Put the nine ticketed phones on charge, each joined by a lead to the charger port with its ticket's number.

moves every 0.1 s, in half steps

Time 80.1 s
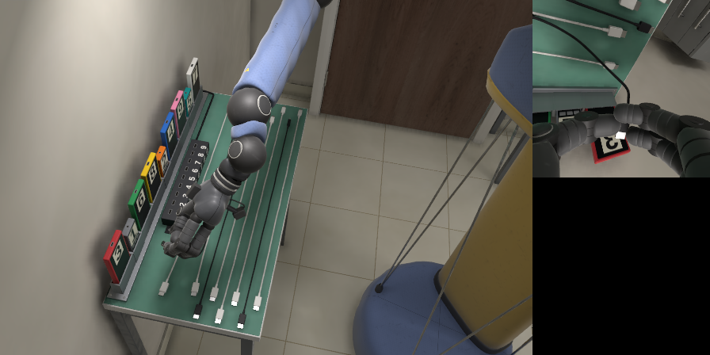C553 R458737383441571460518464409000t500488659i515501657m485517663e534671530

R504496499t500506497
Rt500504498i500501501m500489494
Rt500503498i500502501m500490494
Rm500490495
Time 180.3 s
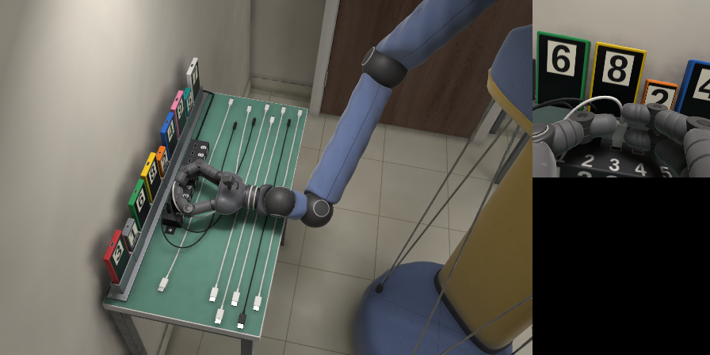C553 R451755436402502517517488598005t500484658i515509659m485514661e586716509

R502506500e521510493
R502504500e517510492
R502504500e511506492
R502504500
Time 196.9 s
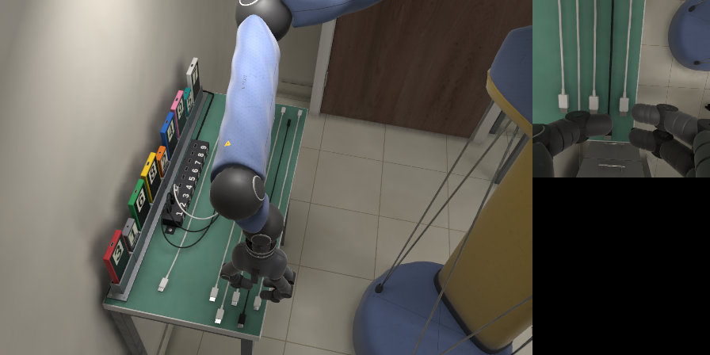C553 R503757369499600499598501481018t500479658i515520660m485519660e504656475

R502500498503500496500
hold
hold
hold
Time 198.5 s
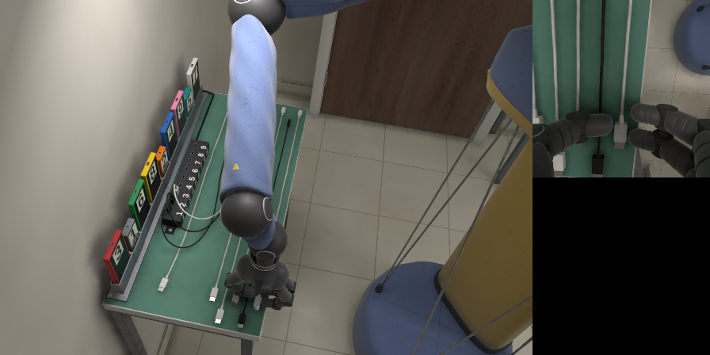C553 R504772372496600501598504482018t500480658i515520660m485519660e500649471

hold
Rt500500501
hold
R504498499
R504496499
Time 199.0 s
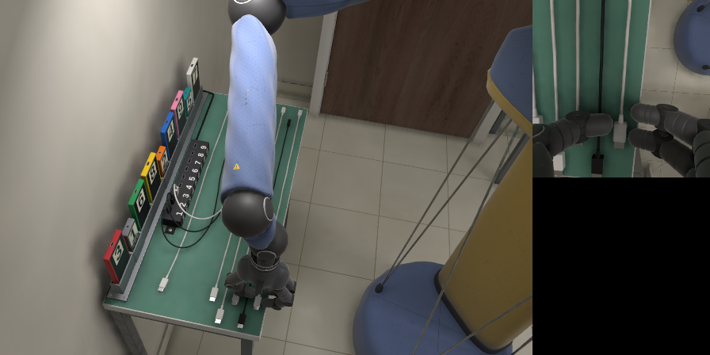C553 R505772372496600501598504482018t500479659i515519660m485519660e500649471

R502496500500502498500
R502496502500504500500
R502500502
R502504500
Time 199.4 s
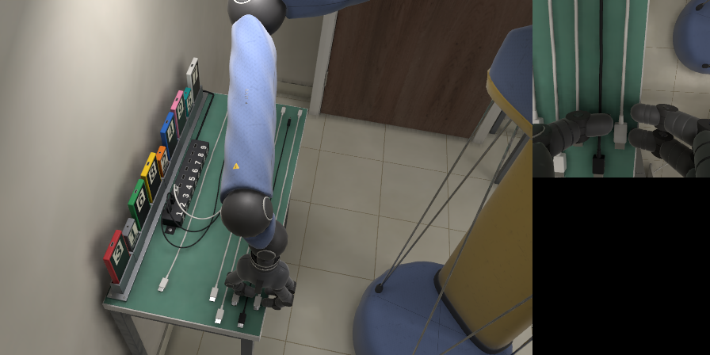C553 R504772372496600501598504480017t500480659i515519660m485519660e500650472

hold
hold
Rt500505500i500495500m500495500
hold
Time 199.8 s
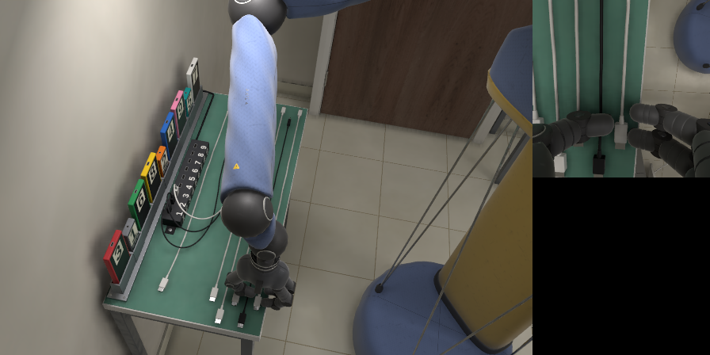C553 R504772372496600501598504480013t500482658i515517660m485517660e501650471

R504502499i500495500m500495500
R504502499500500498500t500499500i500495500m500500501
Ri500495500m500501500
Ri500495500
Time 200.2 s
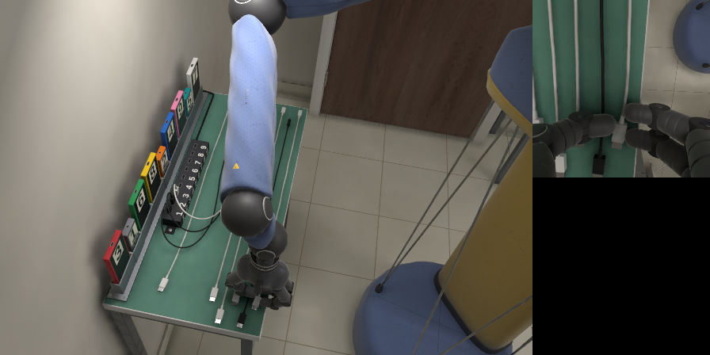C553 R504773372496600501598504480009t500482658i515511660m485515660e501650472

Ri500495500
Ri500495500
Ri500495500
Ri500495500
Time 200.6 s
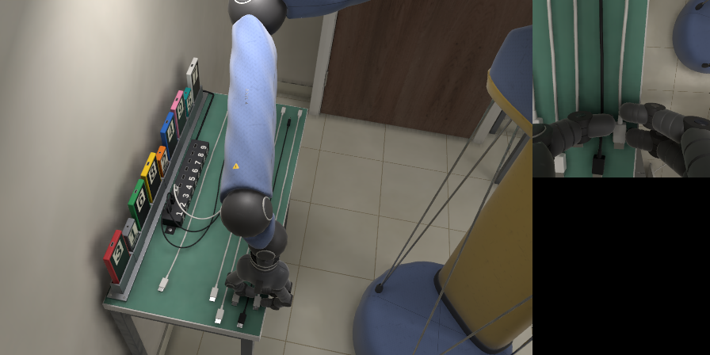C553 R505773372496600501598504480007t500482658i515507660m485516660e501650472

Rt500501500i500499499m500499500
Rt500504499i500499498m500497499
Ri500499498
Ri500498499
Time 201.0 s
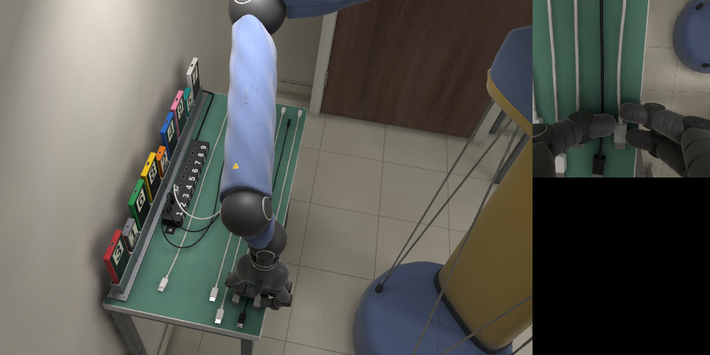C553 R504773372496600501598504480006t500483658i515507660m485516660e501650472

R504496499
R504488499
R502480500t500503499
R502474500
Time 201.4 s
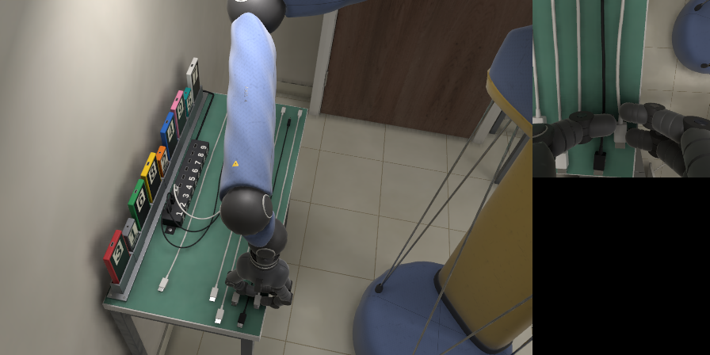C553 R504770372496600501598504480006t500483658i515507660m485516660e500649472

R502472500m500497499e490478503
R502470500e483462494
R502472498e483460492
R504478497t500503499i500497499e489476495
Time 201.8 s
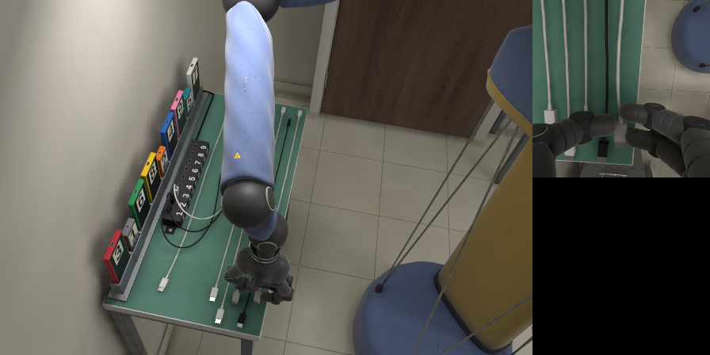C553 R505765372496600500598504480006t500483658i515507660m485516660e497642471

R504488499e496492501
hold
hold
Rm500496499
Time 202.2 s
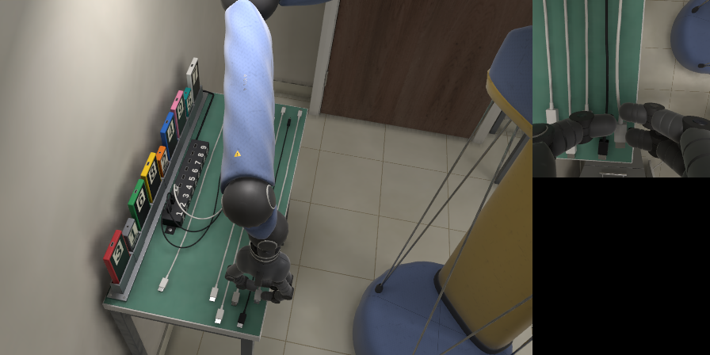C553 R505764372497600501598504480006t500483658i515507661m485516660e497641471

hold
R504488499
R504470503i500497498e491474507
R506450511493500511500e483448526
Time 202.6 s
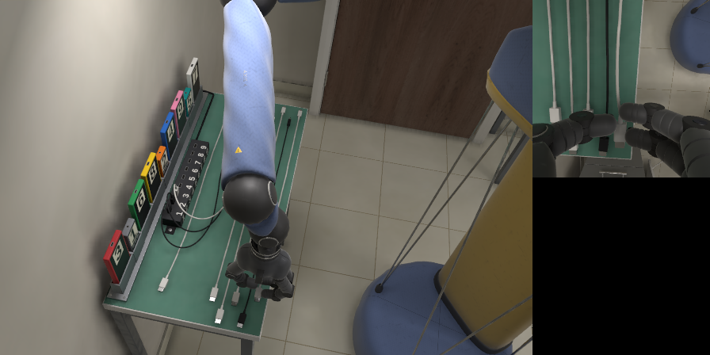C553 R505761372496600500598504480005t500483658i515507660m485515661e496639472

R511436521481500527500e487444566
R518434528469498540500e501466603
R522436531460498550500
R520450526464500547500
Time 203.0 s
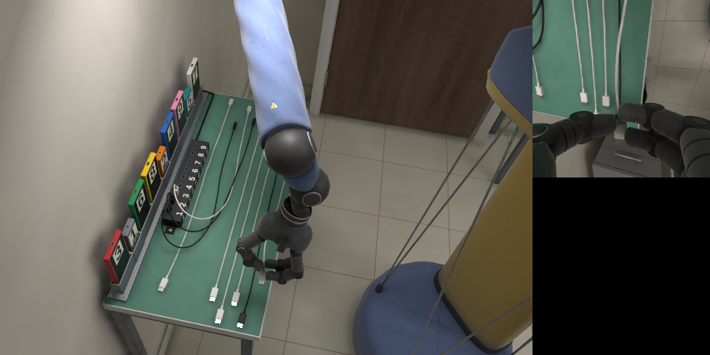C553 R507748378467592479593528477005t500483658i515506660m485515661e496632489

R515466518476500533500t500504498m500497498
R509480505485500520500t500505498i500496498m500496498
R506486503488500516500
R507484505488498516500t500506497m500496498
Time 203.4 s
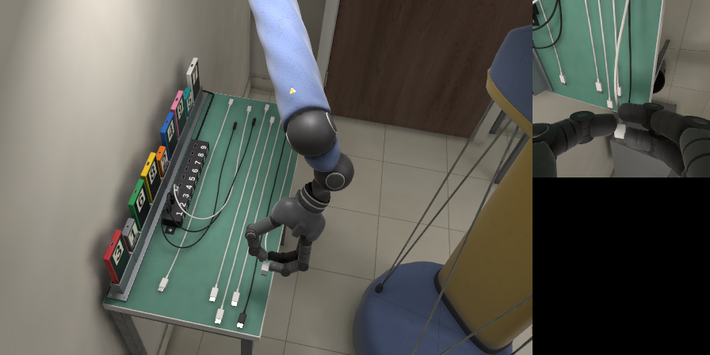C553 R508744379455584470589538474004t500484659i515506660m485514660e500635502

R509482507488498516500i500495498m500495498
R509484507488500514500
R509484505488500514500e517496550
R501482508481508511500t500507497e519496552
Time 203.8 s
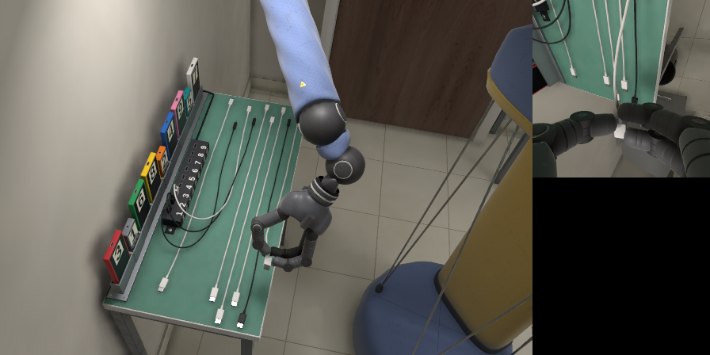C553 R509740381446576464584545470004t500484659i515505660m485514660e504635511

R494482515470524502500e521498554
R486486520460540489500e525506553
R480492519457548479500t500507496m500494498e531516552
R478496517456548473500e533516552
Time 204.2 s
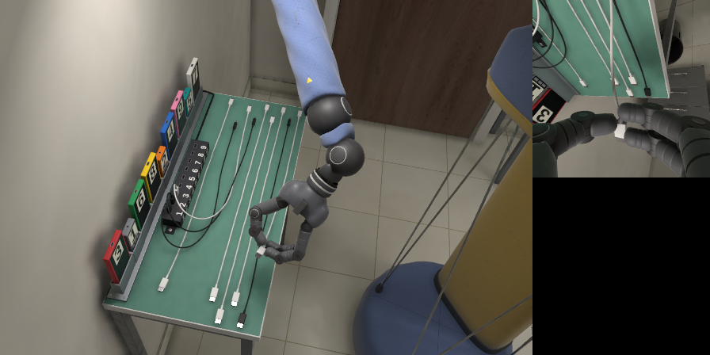C553 R506738385442571461573525437003t500484660i515505660m485514661e509637521

R480496515456550472500i500495498
R480494517458552471500m500494497
R480496517460550473500
R478496519458550473500
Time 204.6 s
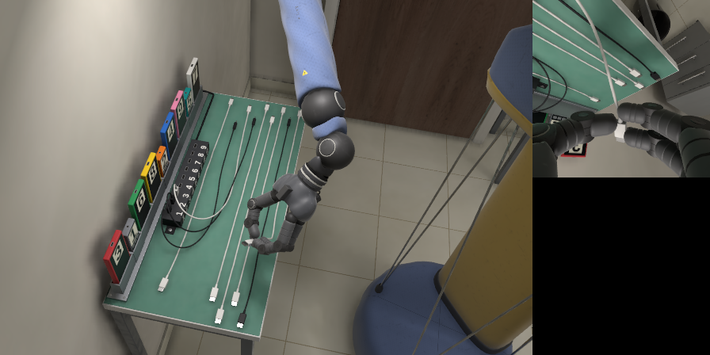C553 R501738389442571461546489412003t500484660i515505661m485514661e515641530

R480496517456550472500e527506539
R480496519458550471500
R478496519456550473500
R477496521455550478500
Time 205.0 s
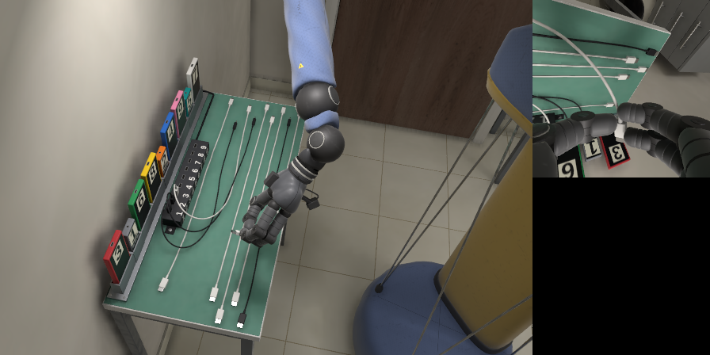C553 R496738393441570460507455411003t500484660i515505661m485514661e521643537

R475494523455550482500
R473494524454550484500e528514529
R473496526454550484500
R471496526452552484500
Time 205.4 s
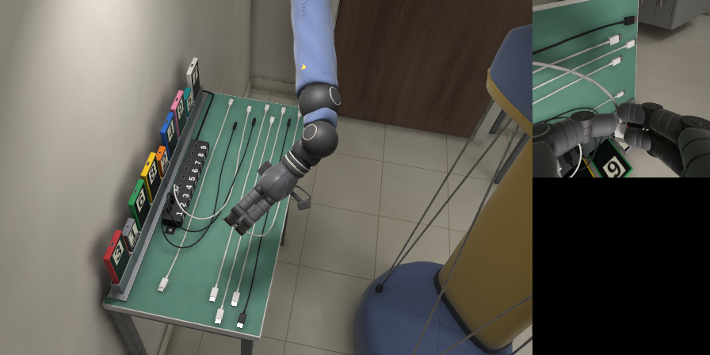C553 R490737398435564460471430435003t500484660i515505661m485514661e527647543

R471496526452552486500
R473496526454552486500
R473496524454552484500e519522506
R473496524452552484500e517520504
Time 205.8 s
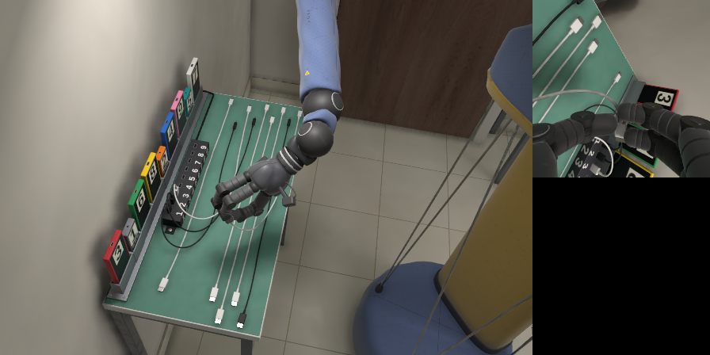C553 R484736404428559465445420478003t500484660i515505661m485514661e532652545

R471496524452552486500e516522502
R472498530452548488500
R473502540448546491500
R475508552445542495500
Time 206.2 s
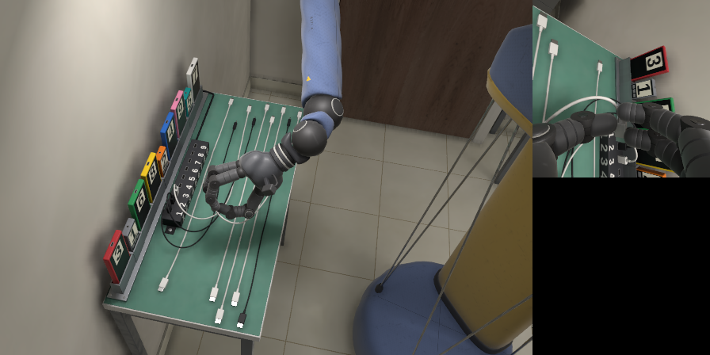C553 R478737410422555470438424521003t500484660i515505661m485514661e537657547

R475510558441542500500
R474510560440540502500e534524516
R474510560440540502500e530524510
R474510560440540502500e529528504
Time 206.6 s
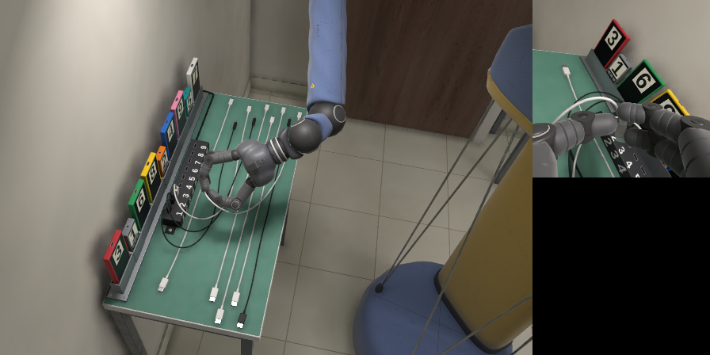C553 R471739424413542473453448571003t500484660i515505661m485514661e544661550

R474512560440542502500e530534500
R474510560442542502500e528534496
R475510556442540502500e525534493
R474514548446540505500
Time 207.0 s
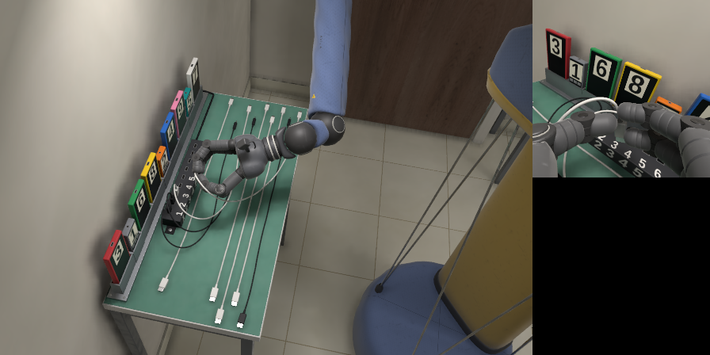C553 R465742437407532483478485596003t500484660i515505661m485514661e549667550

R473520540457538512500
R471526526472536520500e536594435
R471532512486534528500e540612406
R476536499494532529500e551620394
